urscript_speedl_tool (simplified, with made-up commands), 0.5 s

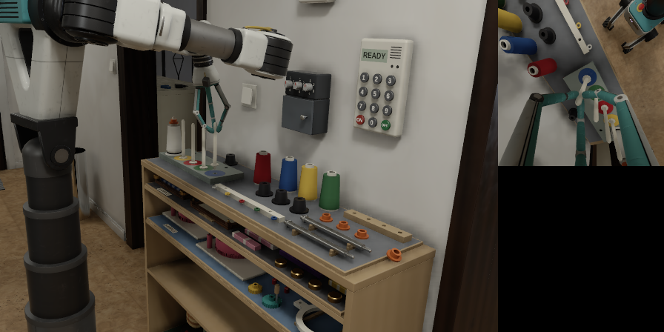R -99 299 1428, 16 98 12, -91 10 41, 7, tips 0 -11 199, 8 4 199, -8 4 199. Base. Camera 477, 1 28 96, 100 -3 0

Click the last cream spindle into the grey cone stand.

speedl(in_tool([-0.002, 0.002, 0.017, 0.00, 0.00, 0.00]), a=5)
rq_move(250)
set_thumb([0.000, 0.000, 0.000])
set_index([0.000, 0.000, 0.000])
set_middle([0.000, 0.000, 0.000])
set_base([0.000, 0.000, 0.000])
